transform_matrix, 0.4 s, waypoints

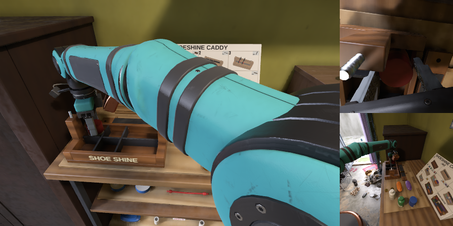R 438 793 877, 0 0 -100, 79 62 0, 60. Camera 98 366 1245, 77 32 -55, 38 -92 -1
matrix: -0.615 0.788 -0.001 0.438 0.788 0.615 -0.001 0.793 -0.001 -0.001 -1.000 0.877; gripper: 0.060

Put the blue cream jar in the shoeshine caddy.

matrix: -0.615 0.788 0.000 0.447 0.788 0.615 0.000 0.775 0.000 0.000 -1.000 0.942
